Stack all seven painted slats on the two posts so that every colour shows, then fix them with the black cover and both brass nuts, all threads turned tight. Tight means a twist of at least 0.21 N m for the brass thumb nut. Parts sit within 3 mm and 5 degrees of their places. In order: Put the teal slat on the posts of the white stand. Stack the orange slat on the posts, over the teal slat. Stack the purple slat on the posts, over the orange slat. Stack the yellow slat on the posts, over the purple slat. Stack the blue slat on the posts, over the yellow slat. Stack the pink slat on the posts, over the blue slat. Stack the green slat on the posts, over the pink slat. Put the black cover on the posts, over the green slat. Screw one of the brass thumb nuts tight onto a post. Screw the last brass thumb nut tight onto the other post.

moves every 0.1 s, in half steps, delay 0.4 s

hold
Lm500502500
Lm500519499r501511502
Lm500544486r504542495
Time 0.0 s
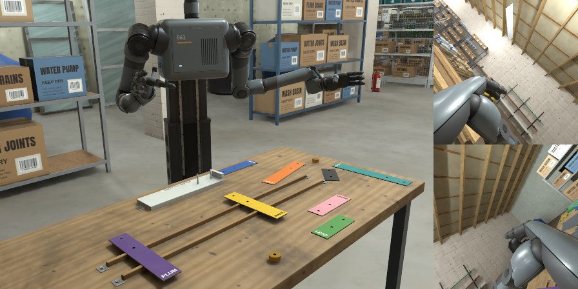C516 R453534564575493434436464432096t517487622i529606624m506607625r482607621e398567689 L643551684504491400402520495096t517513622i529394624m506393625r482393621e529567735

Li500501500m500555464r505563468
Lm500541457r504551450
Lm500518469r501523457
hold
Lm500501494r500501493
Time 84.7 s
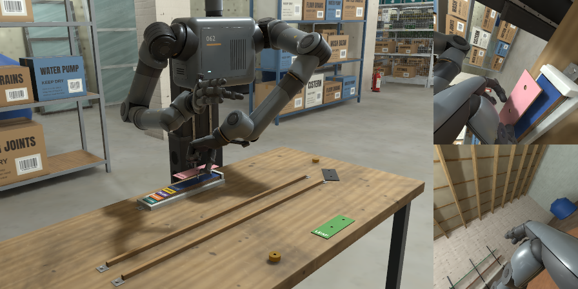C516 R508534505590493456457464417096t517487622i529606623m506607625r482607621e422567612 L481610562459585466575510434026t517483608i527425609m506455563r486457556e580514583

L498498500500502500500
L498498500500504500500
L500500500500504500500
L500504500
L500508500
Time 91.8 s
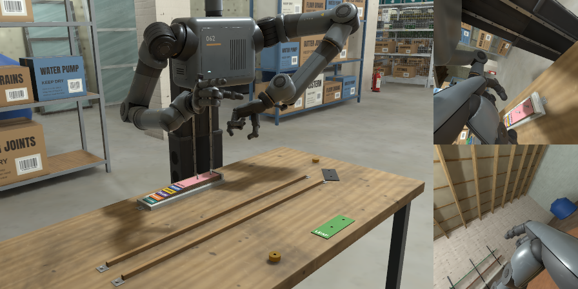C516 R508534505590493456457464417071t517487622i529605624m506544575r487540567e422567612 L521584579469585457589511456036t517490613i527418614m506456574r487460566e614490617

L605486522502476500500e484498627
L605486522502476498500e475502620
L603486520502476498500e468502602
L603488522502476500500
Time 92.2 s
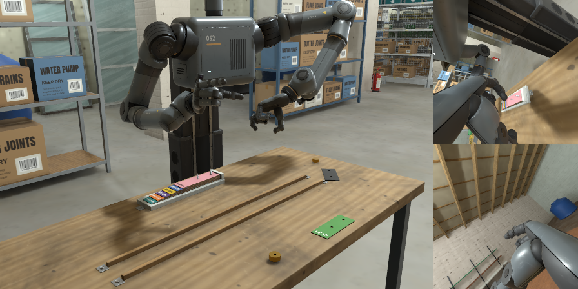C516 R508534505590493456457464417071t517487622i529605624m506544575r487540567e422567612 L543581585477584452596511473036t517490613i527418614m506456574r487460566e620486647

L603486522500476500500
L601486520500478498500
L601486522500476500500
L599486522500476500500
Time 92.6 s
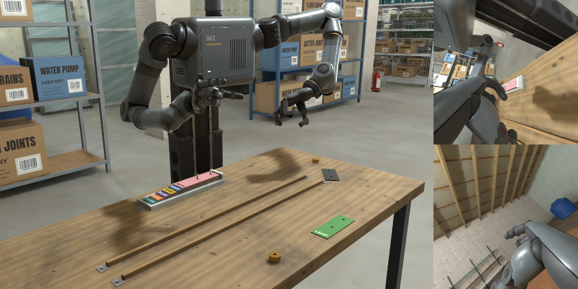C516 R508534505590493456457464417071t517487622i529605624m506544575r487540567e422567612 L566578590486585449599511491036t517490613i527418614m506456574r487460566e615486673

L589486519500480500500
L573490516500482500500
L557492510500486500500
L540494507500490498500
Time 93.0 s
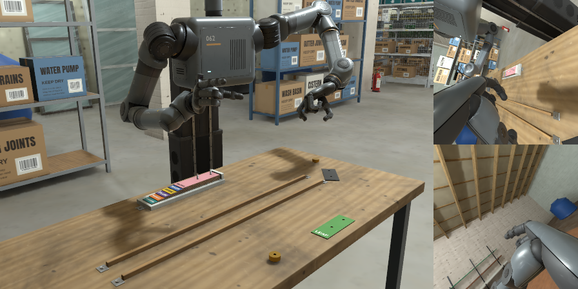C516 R508534505590493456457464417071t517487622i529605624m506544575r487540567e422567612 L589574595496585447599511509036t517490613i527418614m506456574r487460566e607483687

L524496506500494498500
L510498503
hold
hold
